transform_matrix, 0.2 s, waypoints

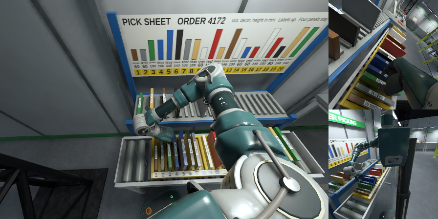R 377 -172 946, 6 -4 -100, -42 -91 1, 14, tips 15 26 125, 15 67 125, 6 43 73, -10 40 66, -22 40 59. Base. Head -26 52. Camera 121 -36 1578, 55 -27 -79, -44 -90 0
matrix: 0.908 -0.415 0.057 0.377 -0.414 -0.910 -0.036 -0.172 0.066 0.009 -0.998 0.946; gripper: 0.014; thumb: 0.015 0.026 0.125; index: 0.015 0.067 0.125; middle: 0.006 0.043 0.073; ring: -0.010 0.040 0.066; little: -0.022 0.040 0.059
base: 0.000 0.000 0.000
head: -0.455 0.909

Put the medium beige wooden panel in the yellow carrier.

matrix: 0.909 -0.410 0.075 0.424 -0.409 -0.912 -0.033 -0.176 0.082 -0.001 -0.997 0.979; index: 0.015 0.068 0.126; middle: 0.006 0.044 0.074; ring: -0.010 0.040 0.065; little: -0.021 0.039 0.060
head: -0.452 0.907
